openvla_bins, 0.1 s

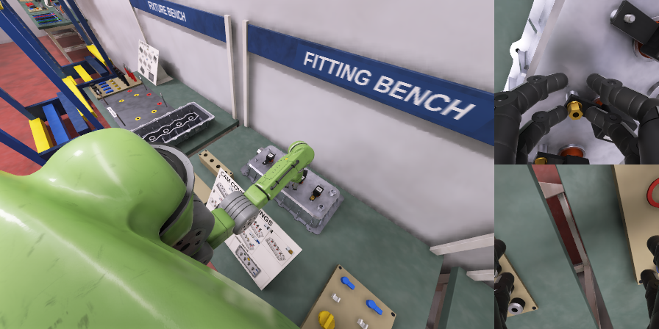R 461 610 335, 0 60 80, -45 -71 54, 126, tips 18 -74 147, 18 74 147, -18 74 147, -18 -74 147. L 220 89 814, 10 51 85, 32 -83 46, 16, tips 18 16 147, 18 -16 147, -18 -16 147, -18 17 146. Base. Head 38 53. Camera 802, 0 -60 -80

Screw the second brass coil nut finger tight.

128 128 128 128 128 128 255 128 128 128 128 128 128 128 128 128 128 128 128 128 130 126 123 105 89 33 128 128 128 128 128 128 128 128 128 128 128 128 128 128 128 128 128
